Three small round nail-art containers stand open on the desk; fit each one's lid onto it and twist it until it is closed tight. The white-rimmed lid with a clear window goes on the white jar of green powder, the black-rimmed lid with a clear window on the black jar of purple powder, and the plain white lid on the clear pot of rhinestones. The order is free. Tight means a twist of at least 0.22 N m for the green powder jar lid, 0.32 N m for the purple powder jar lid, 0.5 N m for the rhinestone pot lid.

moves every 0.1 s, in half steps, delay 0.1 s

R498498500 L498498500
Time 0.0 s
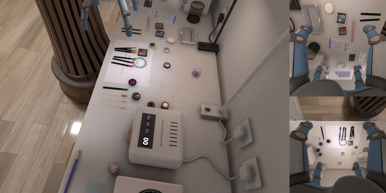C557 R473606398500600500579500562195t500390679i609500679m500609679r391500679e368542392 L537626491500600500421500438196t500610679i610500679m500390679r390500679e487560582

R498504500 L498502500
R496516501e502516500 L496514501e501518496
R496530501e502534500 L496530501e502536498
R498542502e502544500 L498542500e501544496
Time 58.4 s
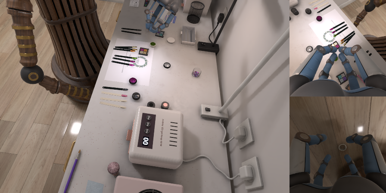C557 R433845417500600500457500590087t500441679i548500679m500547679r452500679e356705404 L514645437452576456413451508015t500517679i517500679m500483679r483500679e562607570

R491500514t500512500i488500500m500489500r512500500
R492500512t500512500i495500500m500495500r505500500
R494500511t500512500i495500500m500496500r504500500
R494500511t500505500i498500500m500499500
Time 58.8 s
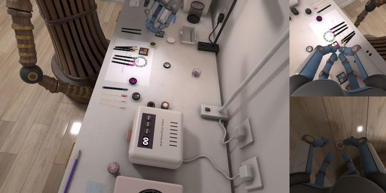C557 R431845420500600500457500590061t500456679i537500679m500537679r463500679e355706405 L514645437453576456413451508015t500517679i517500679m500483679r483500679e562607570

R496498509t500502499i492500498m500493498r508500498
R497498507t500502500i499500500m500499500r501500500
R497500505t500501500i499500500m500499500r501500500
Rt500504499i496500498m500496498r504500498
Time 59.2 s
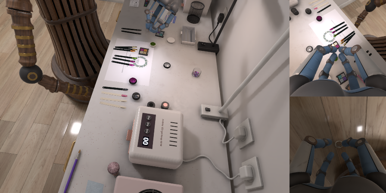C557 R431845422500600500457500590052t500461678i533500678m500533678r467500678e354706405 L514645437453576456413451508015t500517679i517500679m500483679r483500679e562607570

Rt500503500i502500500m500501500r498500500
Rt500502499i499500499m500498499r501500499
Rt500503499i496500498m500495498r505500498
Rt500499501i501500501m500502501r499500501
Rt500502500i498500500m500499500r502500500
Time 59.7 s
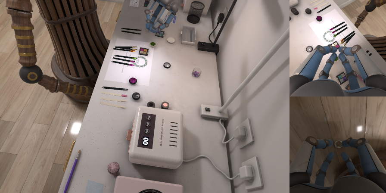C557 R430845422500600500457500590045t500465677i530500677m500530677r470500677e354706405 L514645437453576456413451508015t500517679i517500679m500483679r483500679e562607570

Rt500504499i495500499m500496499r504500499
Rt500501500i504500501m500504501r496500501
R500502502t500499501
R500522508m500506502
R499542515
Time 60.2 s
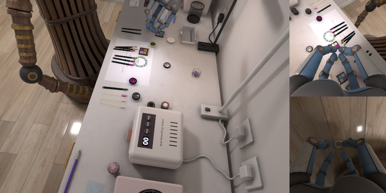C557 R431845423500600500457500590046t500466678i532500678m500532678r468500678e354706405 L514645437453576456413451508015t500517679i517500679m500483679r483500679e562607570

R499548513
R497542505
R498532502
R500522500
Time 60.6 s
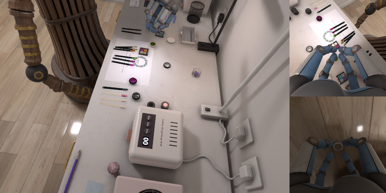C557 R430855425500600501457499590049t500466679i535500679m500535679r465500679e359710411 L514645437453577456413451508015t500517679i517500679m500483679r483500679e562607570

R500510500
hold
hold
R500500500
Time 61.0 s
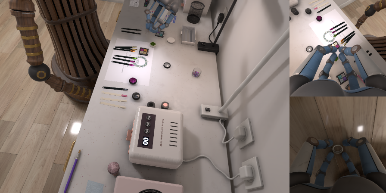C557 R430858425500600500457500590050t500466679i535500679m500535679r465500679e361711413 L514645437453576456413451508015t500517679i517500679m500483679r483500679e562607570

R500502500
hold
R500502500
hold
hold
R500500500
R500498500
Rt500499500
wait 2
Rt500505500i495500500m500495500r505500500
Rt500511500i489500500m500489500r511500500
Rt500509500i492500500m500492500r508500500
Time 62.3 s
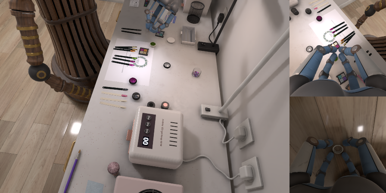C557 R430858425500600500457500590049t500466679i534500679m500534679r466500679e361711413 L514645437453576456413451508015t500517679i517500679m500483679r483500679e562607570

Rt500503499i494500498m500494498r505500498
Rt500505497i491500495m500490495r509500495
Ri492500496m500491496r509500496
Rm500493497r508500497
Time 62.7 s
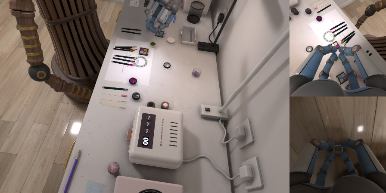C557 R430858425500600500457500590033t500473678i526500678m500526678r473500678e361711413 L514645437453576456413451508015t500517679i517500679m500483679r483500679e562607570

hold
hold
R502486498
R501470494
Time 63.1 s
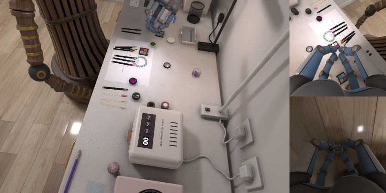C557 R430858425500600500457500590033t500474678i526500678m500526678r474500678e361711413 L514645437453576456413451508015t500517679i517500679m500483679r483500679e562607570

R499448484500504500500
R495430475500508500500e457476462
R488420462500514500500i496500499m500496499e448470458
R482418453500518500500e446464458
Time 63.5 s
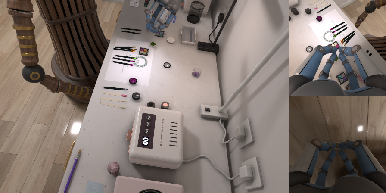C557 R430847421500600500459500591023t500478676i520500675m500520676r480500675e354707406 L514645437452576456413450508015t500517679i517500679m500483679r483500679e562607570

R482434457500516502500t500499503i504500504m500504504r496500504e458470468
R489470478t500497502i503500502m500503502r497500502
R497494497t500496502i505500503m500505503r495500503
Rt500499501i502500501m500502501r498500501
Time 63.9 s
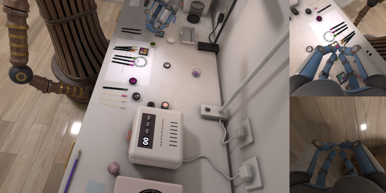C557 R427834414500600500469500595025t500477678i521500678m500522678r478500678e345701400 L514645437452576456413451508015t500517679i517500679m500483679r483500679e562607570

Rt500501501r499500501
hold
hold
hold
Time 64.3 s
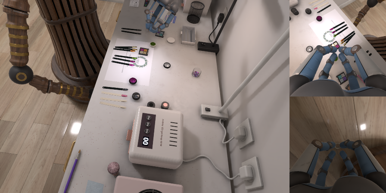C557 R427834414500600500469500595028t500476679i523500679m500523679r476500679e345701400 L514645437453576456413451508015t500517679i517500679m500483679r483500679e562607570

R509524521500492500500t500497500i504500500m500503500r497500500
R517552539500486498500t500491500i509500500m500509500r491500500
R520570547500484498500t500489500i511500500m500511500r489500500
R519576541500484500500
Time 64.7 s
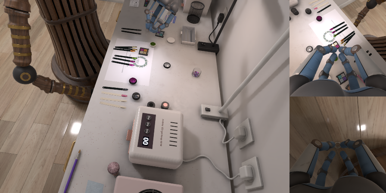C557 R429840418500600500464500593033t500473679i526500678m500526679r474500679e350704403 L514645437453577456413451508015t500517679i517500679m500483679r483500679e562607570

R512566528500490500500
R505548513500496498500
R500532502
R498520500
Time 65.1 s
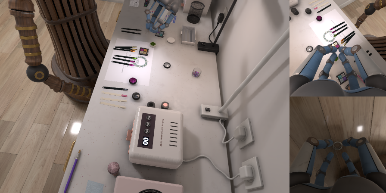C557 R432855424499600500457499590050t500465679i534500679m500534679r465500679e360710411 L514645437453577457413451508015t500517679i517500679m500483679r483500679e562607570

R500510500
hold
hold
hold
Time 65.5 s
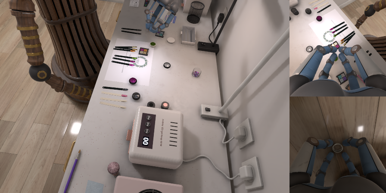C557 R432858424500600500457500590050t500465679i535500679m500535679r465500679e362711413 L514645437453576456413451508015t500517679i517500679m500483679r483500679e562607570

Rt500506500i495500500m500495500r505500500
Rt500512500i489500500m500489500r511500500
Rt500503499i497500499m500497499r503500499
Rt500506498i492500497m500491497r509500497
Rt500501500i499500500m500499500r504500500
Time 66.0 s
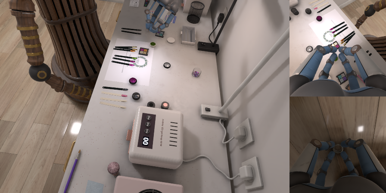C557 R432858424500600500457500590037t500472679i528500678m500528678r472500678e362711413 L514645437453576456413451508015t500517679i517500679m500483679r483500679e562607570

Rt500502500i499500500m500498500r502500500
Rt500504498i495500498m500494498r504500498
Rt500506497i492500496m500491496r507500496
Rt500504497i494500497m501493496r505500497
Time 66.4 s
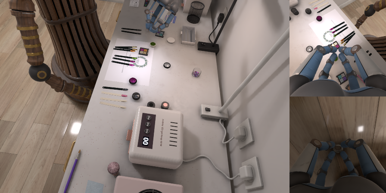C557 R432857424500600500457500590033t500474678i526500678m500526678r475500678e361711413 L514645437453576456413451508015t500517679i517500679m500483679r483500679e562607570

Rt500504498i495500498m501494497
Ri497499499m502496498r499500500
Ri496498498m501497499r501500500
Rt500503499i494498498m500496499r502500500
